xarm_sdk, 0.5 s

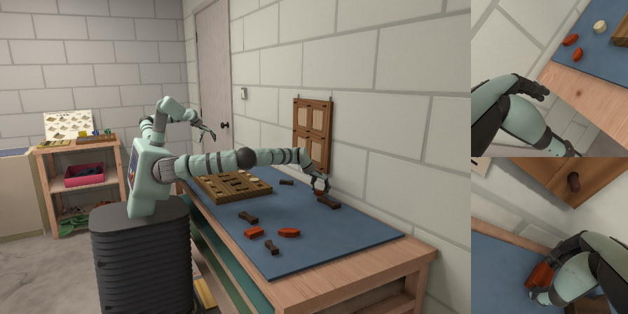R 757 -382 32, 0 0 -100, 87 -50 0, 31, tips 13 15 104, 18 58 105, 3 59 105. L 498 460 145, 0 -1 -100, -97 25 0, 81, tips 13 10 103, 18 -89 104, 3 -90 105. Base. Camera -112 -1420 568, 38 89 -27, 91 -40 -3
right.set_servo_cartesian([756.7, -381.6, 31.6, 179.9, 0.1, 60.0])
right.set_gripper_position(325)
right.move_thumb(12.7, 15.4, 104.2)
right.move_index(18.0, 58.4, 105.4)
right.move_middle(3.4, 59.3, 105.1)
left.set_servo_cartesian([498.0, 459.6, 145.0, 179.8, -0.4, -104.7])
left.set_gripper_position(850)
left.move_thumb(12.7, 10.4, 103.3)
left.move_index(17.8, -89.1, 104.3)
left.move_middle(3.4, -89.5, 105.2)
base.move(0.0, 0.0, 0.0)

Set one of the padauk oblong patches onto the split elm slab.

right.set_servo_cartesian([750.6, -374.2, 63.1, 179.9, 0.1, 62.5])
right.set_gripper_position(147)
right.move_thumb(14.7, 36.4, 99.2)
right.move_index(17.5, 44.2, 101.3)
right.move_middle(3.3, 51.8, 102.9)
base.move(0.1, 0.0, 0.0)
